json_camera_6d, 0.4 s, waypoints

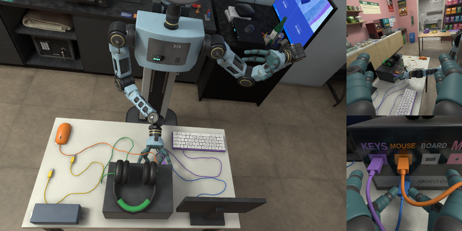R -90 231 1079, -2 96 -30, -99 -6 -15, 112, tips 19 -75 127, 19 75 126, -19 13 128, -19 -17 131. L 339 -208 943, -91 30 -30, -42 -71 57, 112, tips 19 66 131, 19 -66 131, -19 -66 131, -19 66 131. Base. Camera 1084, 17 -55 -82
{"right": {"position": [-0.090, 0.231, 1.079], "rotation": [0.163, -0.289, -0.943, -0.987, -0.062, -0.151], "gripper": 0.112, "thumb": [0.019, -0.075, 0.127], "index": [0.019, 0.075, 0.126], "middle": [-0.019, 0.013, 0.128], "ring": [-0.019, -0.017, 0.131]}, "left": {"position": [0.339, -0.208, 0.943], "rotation": [0.044, -0.643, -0.765, -0.422, -0.706, 0.569], "gripper": 0.112, "thumb": [0.019, 0.066, 0.131], "index": [0.019, -0.066, 0.131], "middle": [-0.019, -0.066, 0.131], "ring": [-0.019, 0.066, 0.131]}, "base": [0.000, 0.000, 0.000]}

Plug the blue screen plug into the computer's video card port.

{"right": {"position": [-0.092, 0.238, 1.074], "rotation": [0.163, -0.307, -0.938, -0.986, -0.072, -0.148], "gripper": 0.112, "thumb": [0.019, -0.075, 0.126], "index": [0.019, 0.075, 0.126], "middle": [-0.019, -0.007, 0.118], "ring": [-0.019, 0.009, 0.119]}, "left": {"position": [0.339, -0.205, 0.942], "rotation": [0.043, -0.641, -0.766, -0.422, -0.707, 0.568], "gripper": 0.112, "thumb": [0.019, 0.066, 0.131], "index": [0.019, -0.066, 0.131], "middle": [-0.019, -0.066, 0.131], "ring": [-0.019, 0.066, 0.131]}, "base": [0.000, 0.000, 0.000]}
